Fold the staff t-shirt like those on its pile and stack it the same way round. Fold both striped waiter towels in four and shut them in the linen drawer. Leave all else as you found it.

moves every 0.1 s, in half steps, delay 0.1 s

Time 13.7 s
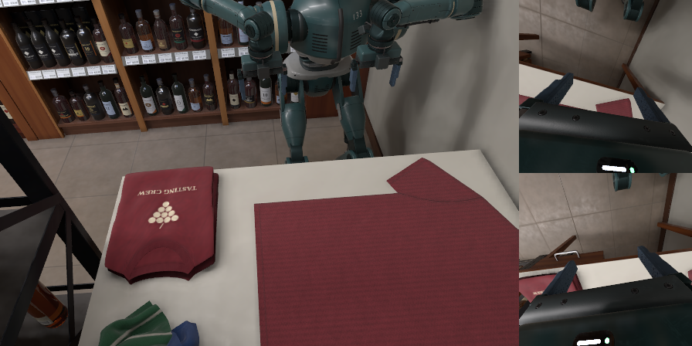C548 R490676490500600499599500513110e440619548 L570675493500600501599500513110e637630527

hold
B501499500
B502495499
B504490498
B507485497
B510481497
B511477496
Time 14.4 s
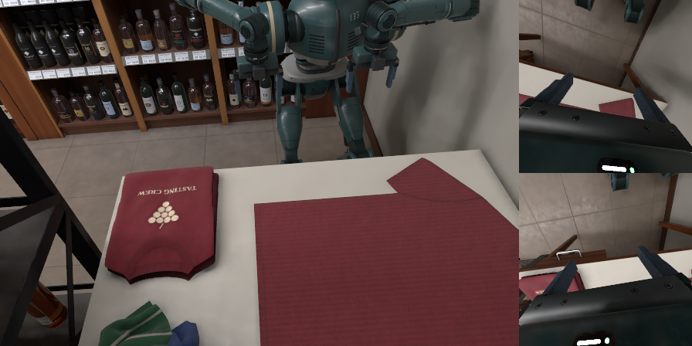C548 R483676487500600499599500512110e434618545 L564675489500600501599500513110e631630523

B513473496
B514470495
B515467494
B516465494
B517464494
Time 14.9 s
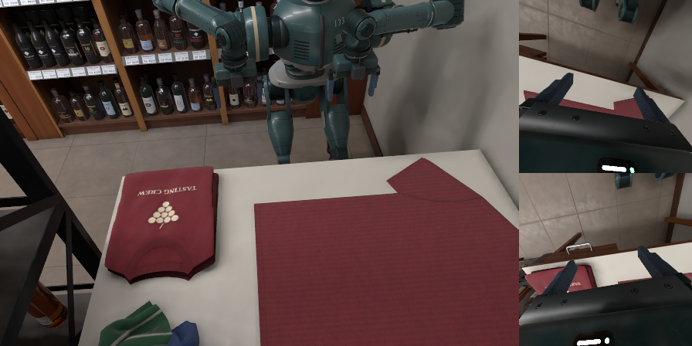C548 R468676479500600499599500511110e418618537 L548675480500600501599500511110e614630511

B518463494
B518463494
B517463494
B517465494
B516466494
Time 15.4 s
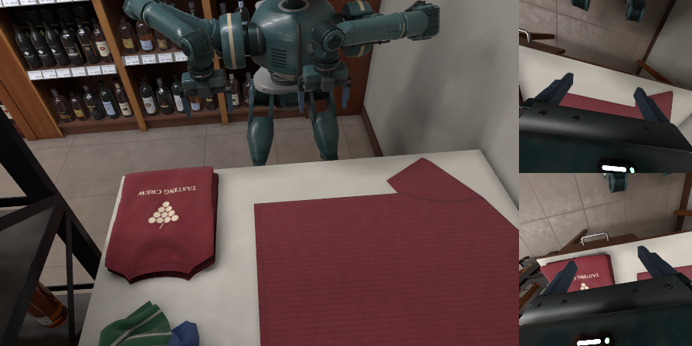C548 R444676468500600499600500508110e398619528 L525675467500600501600500508110e593630498

B515469494
B513471495
B512475496
B510479496
B508484497
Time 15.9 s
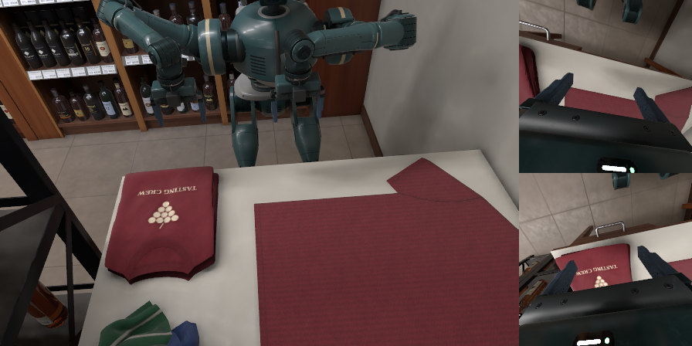C548 R429676462500600499600500506110e383619522 L510675459500600501600500507110e577630488

B506488498
B503493499
hold
hold
hold
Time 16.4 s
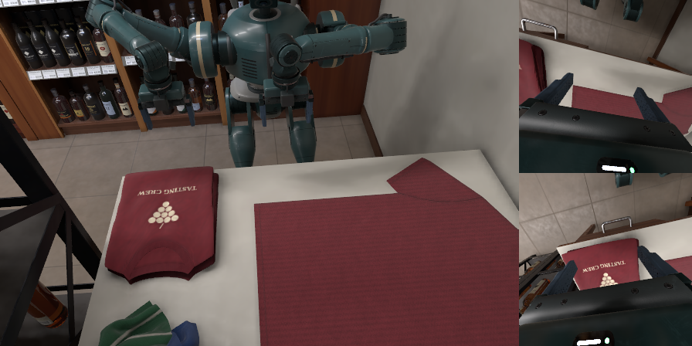C548 R424676460500600499600500506110e379619521 L505675457500600501600500506110e574630486

hold
hold
R500496500 L500496500
R500488500e500488500 L500488500e500488500
R500476500e500474500 L500476500e500474500
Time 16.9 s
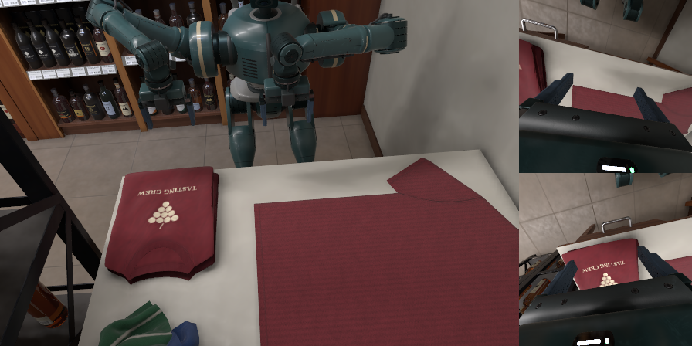C548 R424675460500600499600500506110e379618521 L505674457500600501600500506110e574629486

R500464500e500462500 L500464500e500464500
R500454500e500458500 L500454500e500458500
R500446500e502454501 L500446500e497454501
R500452500e502456501 L500452500e499454502
R500458500e500458500 L500458500e500458500
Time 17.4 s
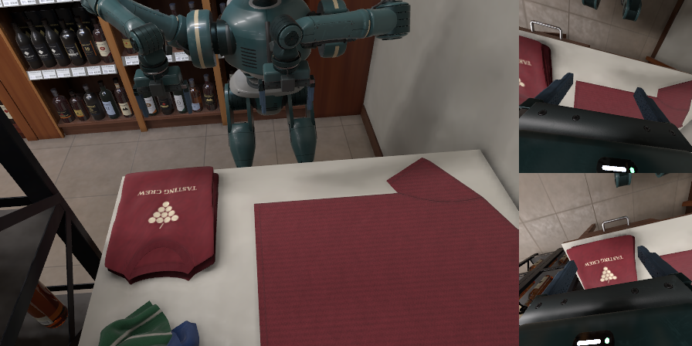C548 R424662460500600499600500506110e380606521 L505661457500600501600500506110e573617487

R500460500e498458499 L500460500e500460500
R500460500e500458500 L500460500e500458500
R500458500e500458500 L500460500e500458500
R500458500e500458500 L500458500e500458500
R500460500e500460500 L500458500e500460500
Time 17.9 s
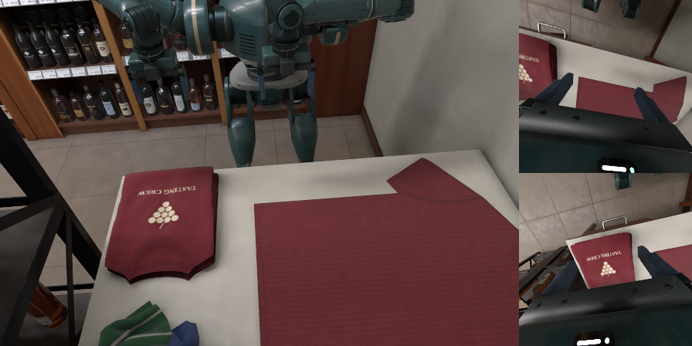C548 R424651460500600499600500506110e379595521 L505650457500600501600500506110e573606487

R500460500e500460500 L500460500e500460500
R500458500e500460500 L500460500e500460500
R500460500e500460500 L500462500e500460500
R500462500e500460500 L500460500e500460500
R500460500e500460500 L500460500e500460500
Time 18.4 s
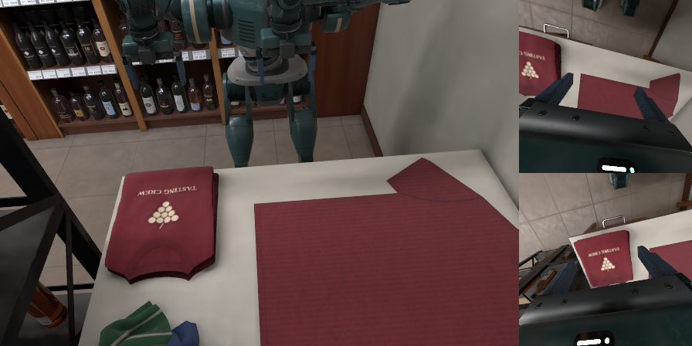C548 R424640460500600499600500506110e379584521 L505639457500600501600500506110e573595487

R500462500e501460498 L500462500e500460500
R500470500e499462497 L500470500e503464499
R500482500e497472497 L500482500e503474499
hold
R500500500
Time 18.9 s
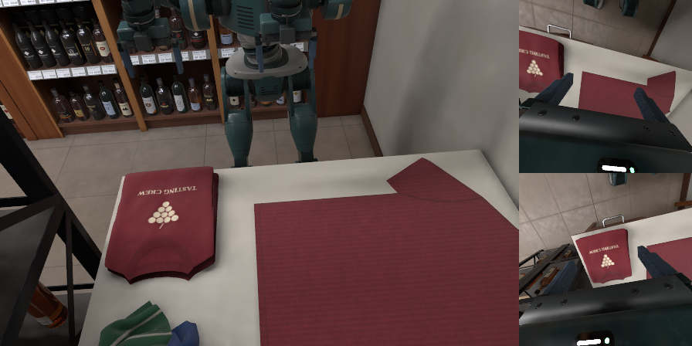C548 R424633460500600499600500506110e379576521 L505633457500600501600500506110e574587486

hold
hold
hold
L517506499500494500460
L538516499500484500460
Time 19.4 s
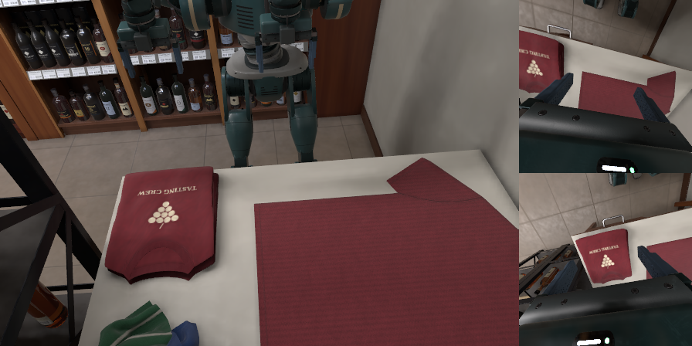C548 R424634460500600499600500506110e379576521 L507634457500600501600500510103e575587487

L559528498500476500460
L574534498500470500460
L580538498500468500460
L580538498500466500460
L580538498500466500463e562518535
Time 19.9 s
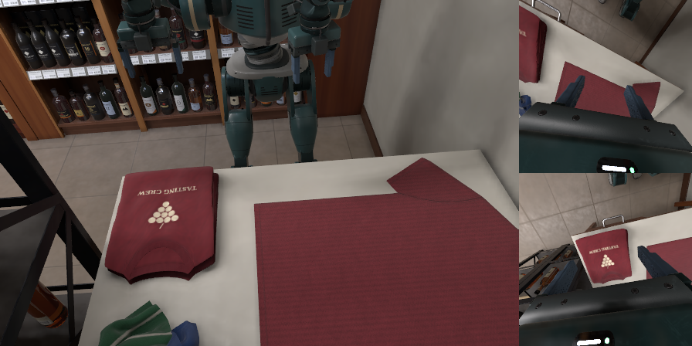C548 R424634460500600499600500506110e379576521 L525642456500600500594500535063e592593492

L580536498500466500500e559514540
L582536499500468500500
L580536498501468498500
L580538498501466498500
L578540498498466499500
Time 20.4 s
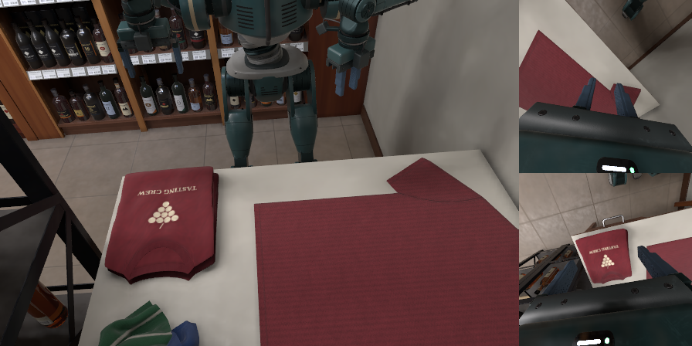C548 R424634460500600499600500506110e379576521 L550654456500600500576500565035e607599503

L578544500498468499500
L576546499500468500500
L572552498500468500500
L570556499500470500500e527524534
L567556500500470500500
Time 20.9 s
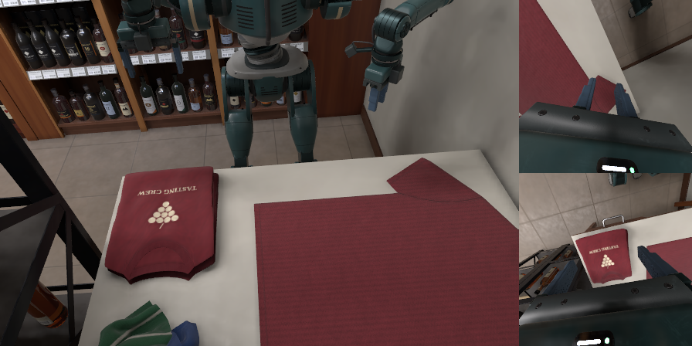C548 R424633460500600499600500506110e379576521 L568666456500600500556500583035e617608513

L565558500500470500500
L566560498500470500500
L566560498500470500500
L566558498500470500500
L565558500500470500500
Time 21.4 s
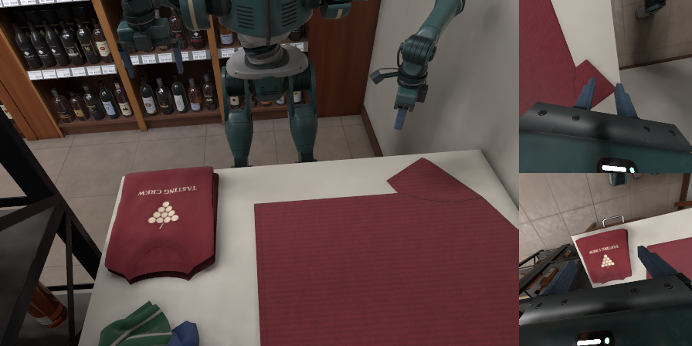C548 R424633460500600499600500506110e379576521 L586682456499600500531500595035e622615521

L567560500501470498500
L565560500500470500500
L566560498498470499500
L564556497498472499500
L552546500500476500500
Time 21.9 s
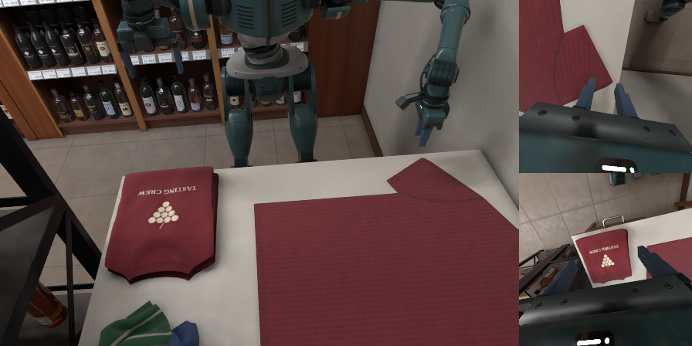C548 R424633460500600499600500506110e379576521 L605700455500600500501500600035e623620525

L538532499500482500500e499504497
L519518500
hold
hold
hold
hold
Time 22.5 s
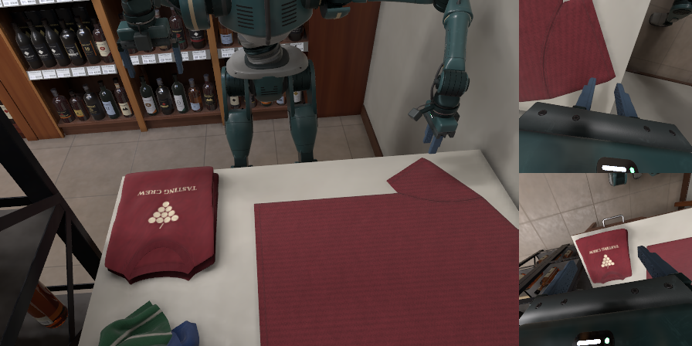C548 R424633460500600499600500506110e379576521 L609703455500600500495500600035e623621524

R496500499500502500500
R490502497499506497500
R482502496497510495500
R476504497498514493500e488510519
R470506497498518493500e486510523
R466508495497522491500e479516525
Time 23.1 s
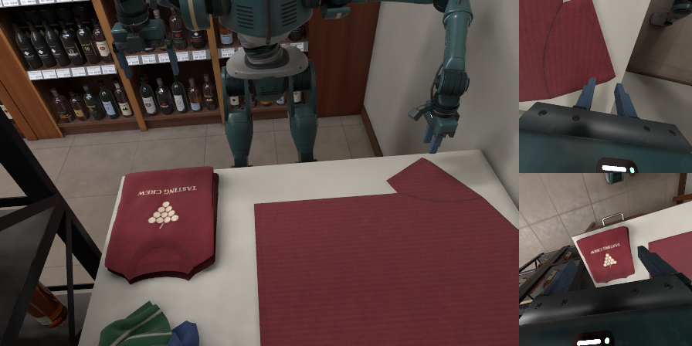C548 R420634459504600498600496497110e376578525 L609703455500600500495500600035e623621525

R460512494495526488500e474524528
R456518494496530486500e474528529
R455522496497532484500e474534529
R455526496497532482500e471540531
R457534497500534479500e470546528
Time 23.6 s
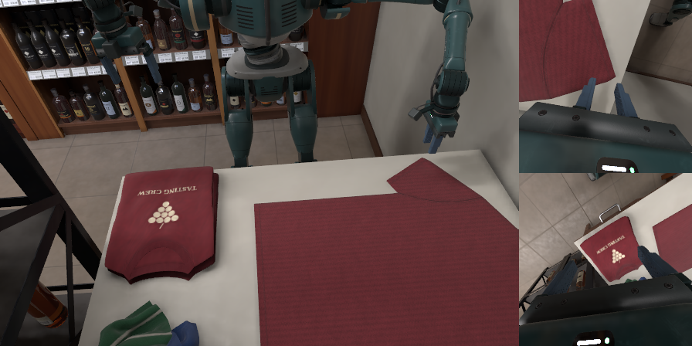C548 R408639458515599492594483471110e369587533 L609703455500600500495500600035e624621525

R459542496501536477500e471552526
R466550495502536475500e473558525
R475556494502534473500e475564519
R483562493505532472500e477570512
R497570491507530471500e481572507
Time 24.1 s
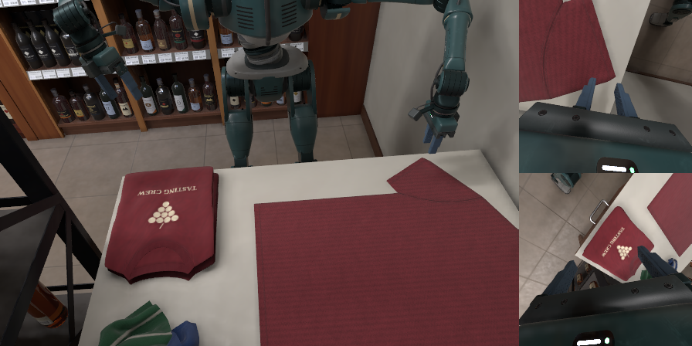C548 R399653457536592485571462440110e361604539 L609703455500600500495500600035e624621525

R511576487509530471500e486574498
R523578482513530471500e489582488
R535584475519530468500
R550588470524528470500e504600459
R563588466532526472500e516600444
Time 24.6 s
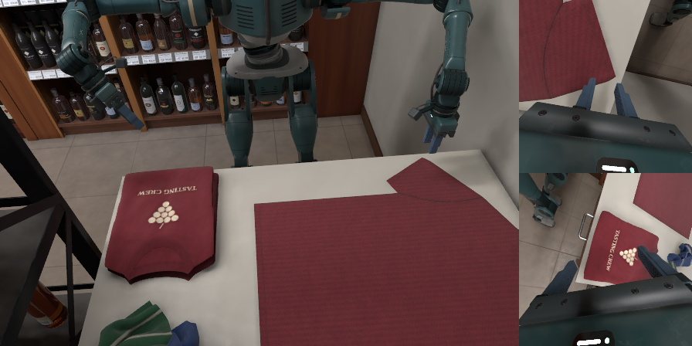C548 R404674452555582483541456420110e360627533 L609703456500600500495500600035e623621524

R582582461534522477500e527588429
R597578459535516482500e536572419
R608570463535512488500e547562412
R616560465533506496500e554546408
R620552471530502503500e564534405
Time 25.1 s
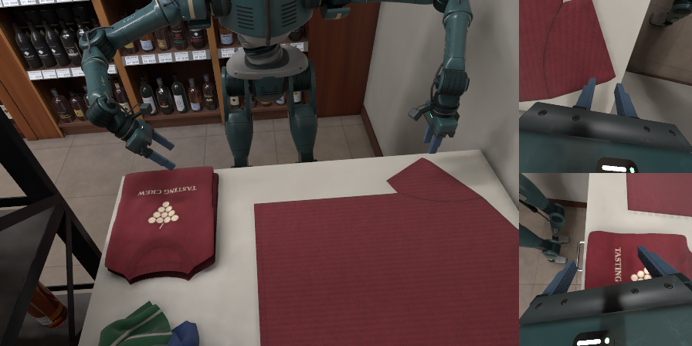C548 R433697441568574501520483404110e371647511 L609703455500600500495500600035e624621525

R619542475528500511500e569520407
R614534477524500516500e575506408
R603526478520500523500e578490413
R592520481514500528500e580480419
R580514479509500530500e579472429
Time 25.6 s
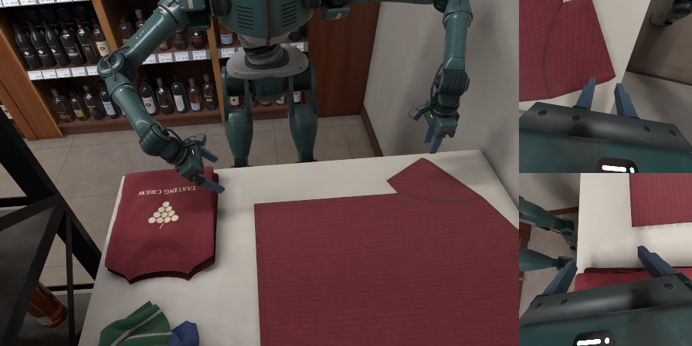C548 R460705435557580517521506402110e392647486 L609703455500600500495500600035e623621524

R568508478505500531500e578466439
R556500476500502534500e578460445
R546496475495504534500e576456453
R538492472492506533500e571454462
R529488469490506531500e566456471
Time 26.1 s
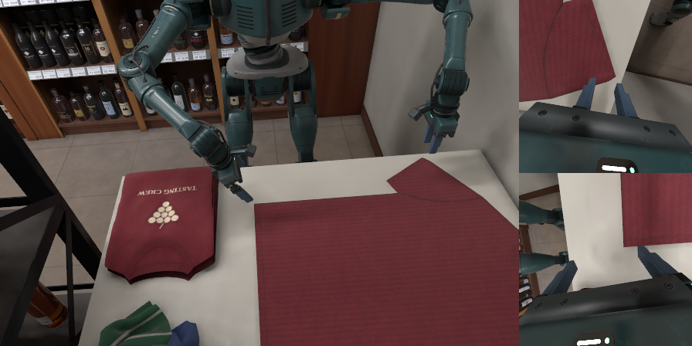C548 R477706429531593518516513402110e412636472 L609703455500600500495500600035e623621524

R522482469489506528500e559458479
R518480470488506525500e553460485
R515480473486506523500e548466488
R510482476488506519500e538470493
R507484479489504515500e531476495
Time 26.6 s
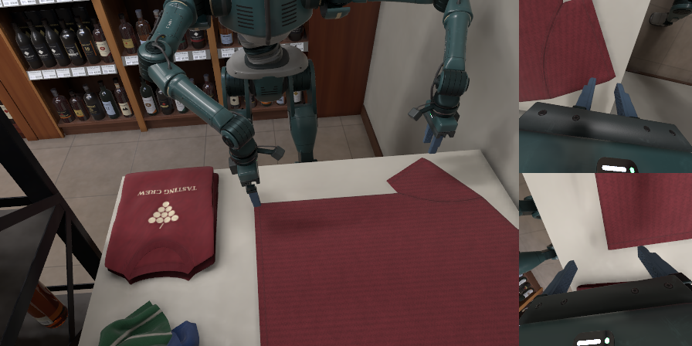C548 R482701421508599506508506400110e427627468 L609703456500600500495500600035e623621524

R505484483490502512500e524478497
R504490489493502508500
R502492492
hold
R500500500500500500500
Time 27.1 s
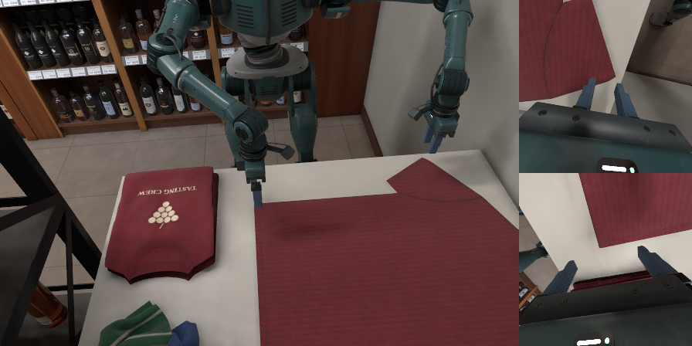C548 R483698417500600500505500400110e431623467 L609703456500600500495500600035e623621524

hold
hold
R500510500500500500460 L500506500
R501520498500500500460 L501516498500498500500
R501534498500500500460 L501526498
R501542496500500500460 L501530498
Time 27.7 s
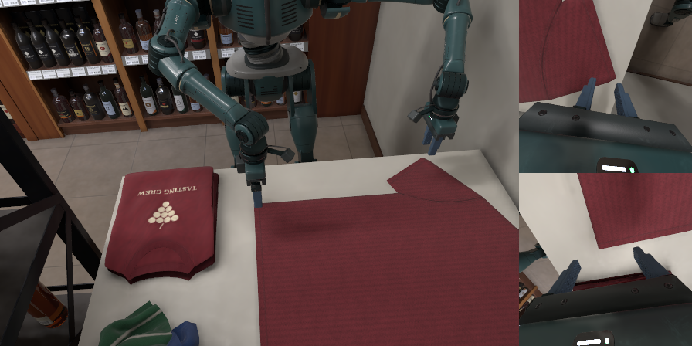C548 R483702417500600500505500400087e432626467 L609706455500600500494500600035e623622523

R501544496500500500460 L499534496
R501544496500500500460 L499534496
R501546496498500499466 L501534498
R499544496 L501532498
R499536497 L499526497
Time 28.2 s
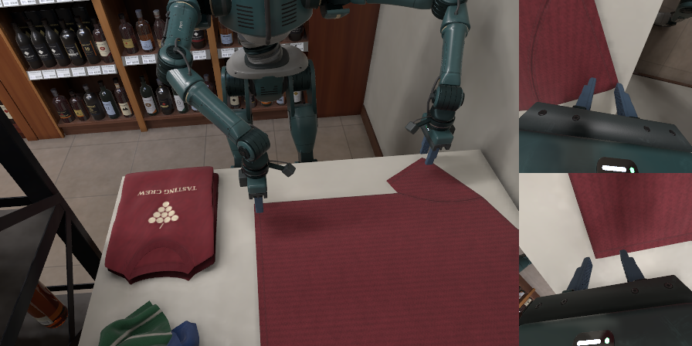C548 R483715416500600500505500400042e435633468 L609715455500600500494500600035e622625520

R501524498 L499520497
R503512499
hold
R500500500 L500500500
hold
R498500499
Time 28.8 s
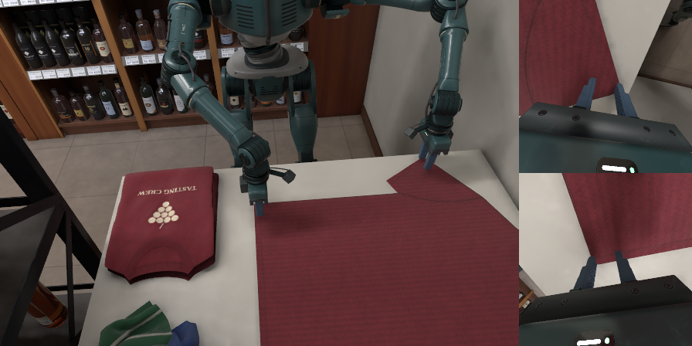C548 R483718416500600499505499400035e436635468 L609718454500600500495500600035e621626519

R500502500 L500504500
R500506500 L500506500
R500508500 L500506500
R500508500 L500506500
hold
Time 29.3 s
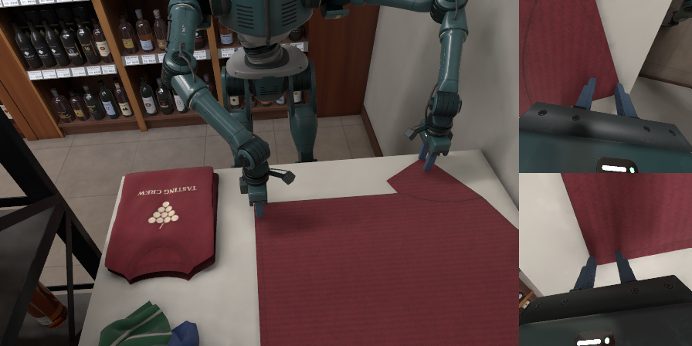C548 R483720416500600499505499400035e437636468 L609719454500600500494500600035e621626518

hold
hold
R500500500500500500465 L500500500500500500465
hold
hold
hold
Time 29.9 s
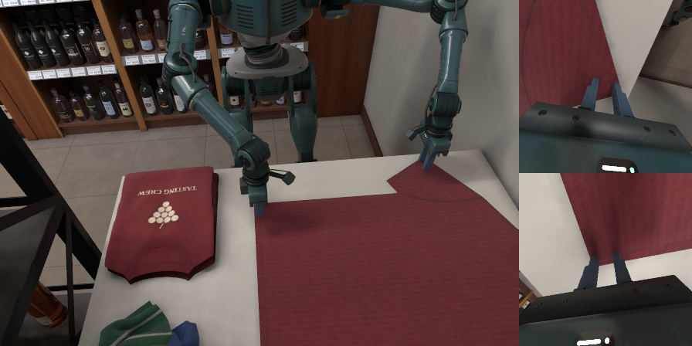C548 R483720416500600499505499400018e437636468 L609719454500600500494500600016e621626518

hold
hold
hold
R500502500 L500504500
R500506500 L500506500
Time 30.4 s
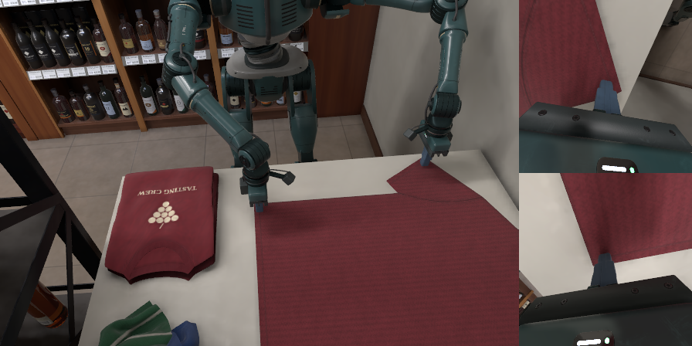C548 R483720416500600499505499400000e437637468 L609720454500600500494500600000e621626518

R500508500 L500508500
R500506500 L500508500
R500506500 L500506500
L500506500
hold
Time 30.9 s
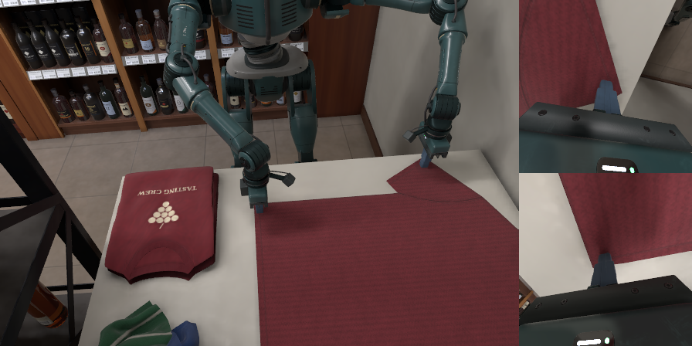C548 R483721416500600499505499400000e438638469 L609721454500600500494500600000e620627518

R500502500
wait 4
R501496498502500501500 L500498500
R499488497503500499500 L502492501
L502492501
hold
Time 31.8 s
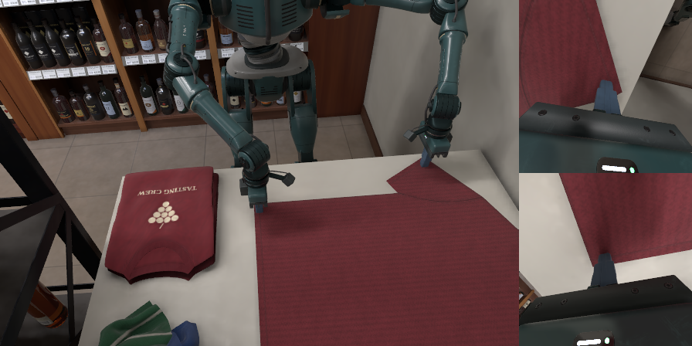C548 R483720416500600500505500400000e437637469 L609720454500600500495500600000e621627518

hold
hold
R500500500500500500540 L500500500500500500540
hold
hold
hold
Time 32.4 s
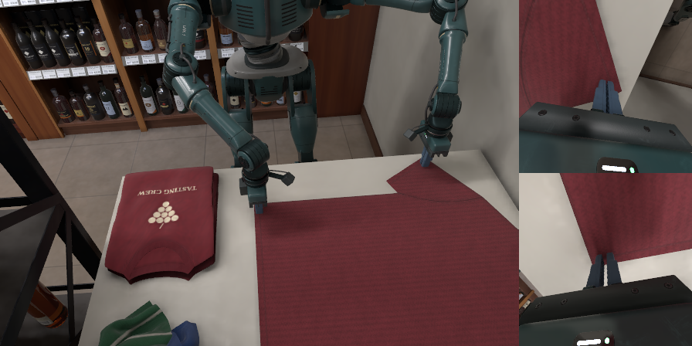C548 R483720416500600500505500400021e437637469 L609720454500600500494500600015e621626518

hold
hold
hold
hold
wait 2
R501504498 L499504497
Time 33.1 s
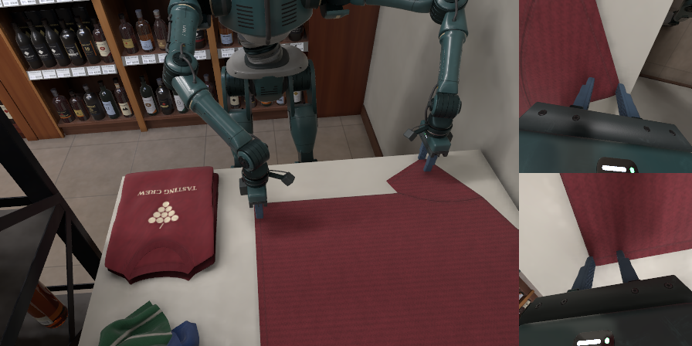C548 R483720416500600500505500400040e437637469 L609720454500600500494500600040e621626518

R501512496 L499510496
R503516499499500502500 L499512496
R501512498 L501510498
R500510500 L500510500
hold
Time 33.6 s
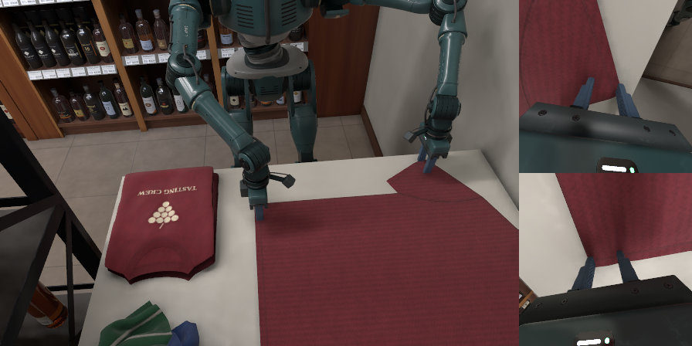C548 R483721415500600500505500400040e439638469 L609721454500600500494500600040e620627517

L500508500
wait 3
L500506500
R500508500
hold
hold
R499508502503500499497 L500508500500500500497
hold
L500506500500500500497
R499508502500500500497
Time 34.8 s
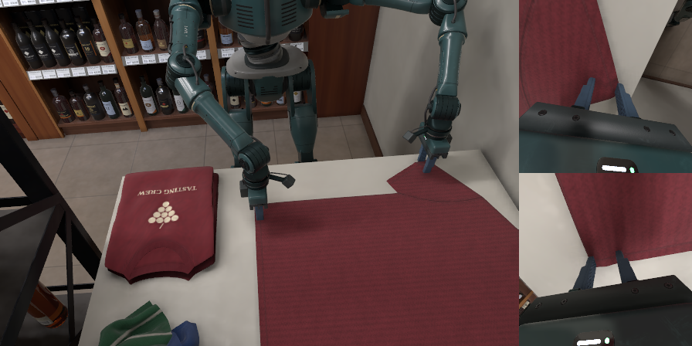C548 R483721415500600500505500400037e439638469 L609721454500600500494500600035e620627517

L500508500500500500497
R499510502502500501497
L500508500500500500497
R501508504502500501497
L502508501500500500497
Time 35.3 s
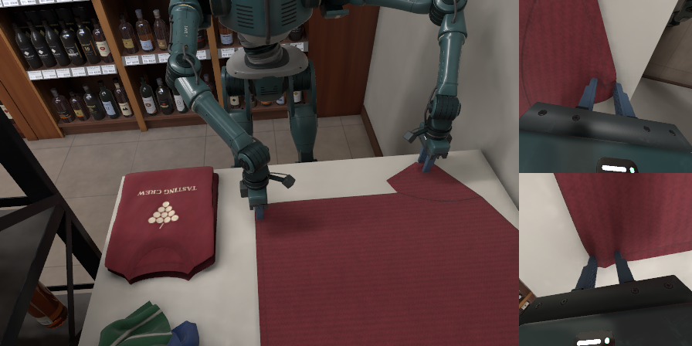C548 R483721415500600499505499400029e439638469 L609721454500600500495500600030e620627517

R499510502502500501497
L501506503500500500497
R499508504502500501497
L500508500500500500497
R499508504502500501497
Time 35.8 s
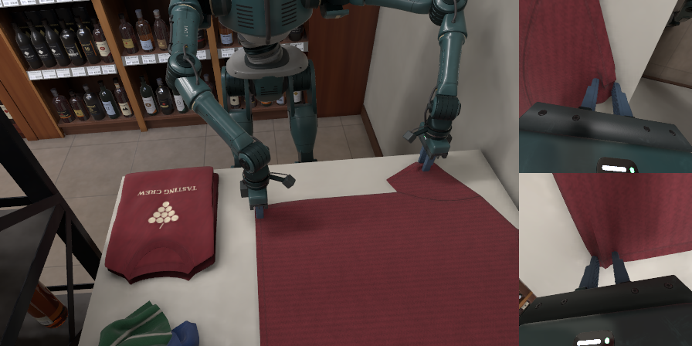C548 R483721415500600499505499400024e439638469 L609721454500600500495500600022e620627517

L502508501502500501497
R499510502502500501497
L501508503500500500497
R499508504502500501497
L501508503500500500497
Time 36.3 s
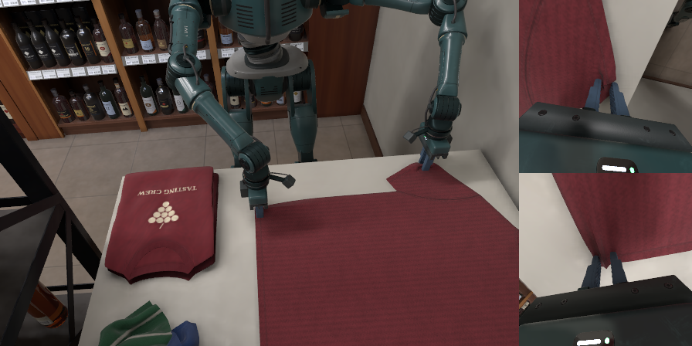C548 R483721415500600499505499400016e439638469 L609721454500600500495500600017e620627517

R499510502502500501497
L502508501500500500497
R499508504502500501497
L502508501503500499497
R499510502502500501497
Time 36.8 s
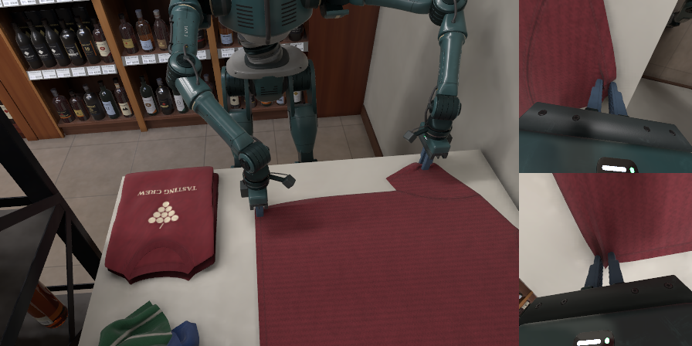C548 R483721415500600500505500400011e439638469 L609721453500600500495500600009e620627517

L501506503500500500497
R499510504502500501497
R499508504 L500508500
hold
R499510502
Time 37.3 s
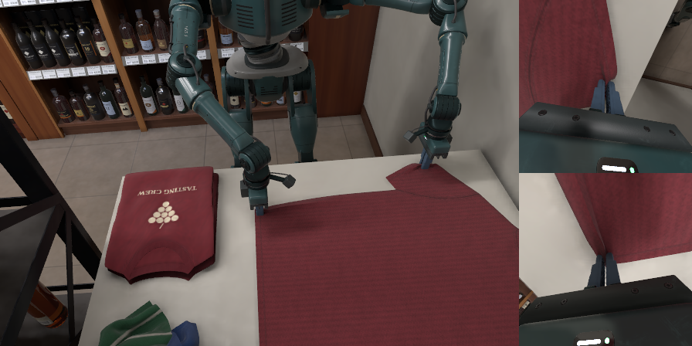C548 R483721415500600500505500400005e439638469 L609721454500600500495500600005e620627517

hold
R499508502500500500507
hold
R499510502
hold
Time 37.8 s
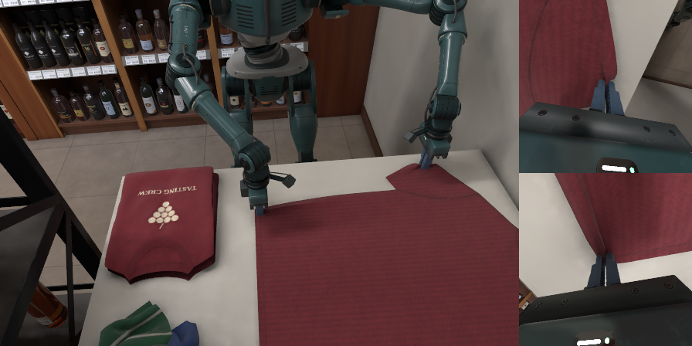C548 R483721415500600499505499400005e439638469 L609721454500600500495500600005e620627517

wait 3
R499500504503500499490 L501498504
R497492510504500499500 L499490508
R493488521 L496484520
R489486534 L492482533
R485490541 L489486541
